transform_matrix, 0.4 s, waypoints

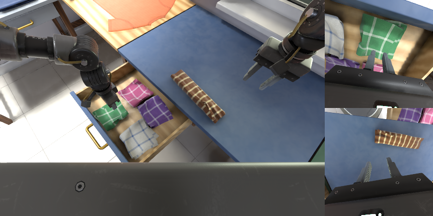R 411 -280 972, 8 14 -99, 52 84 16, 44. L 462 222 735, 0 0 -100, 73 68 0, 21. Base. Head 0 62. Camera 114 0 1357, 47 0 -88, 0 -100 0
right matrix: -0.853 0.516 0.080 0.411 0.522 0.841 0.142 -0.280 0.006 0.163 -0.987 0.972; gripper: 0.044
left matrix: -0.678 0.735 0.001 0.462 0.735 0.678 -0.001 0.222 -0.002 0.000 -1.000 0.735; gripper: 0.021
base: 0.000 0.000 0.000
head: -0.001 1.081

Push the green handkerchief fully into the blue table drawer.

right matrix: -0.853 0.516 0.080 0.411 0.522 0.841 0.143 -0.280 0.006 0.163 -0.987 0.972
left matrix: -0.679 0.734 0.003 0.459 0.734 0.679 -0.002 0.206 -0.003 0.001 -1.000 0.698
head: -0.004 1.082
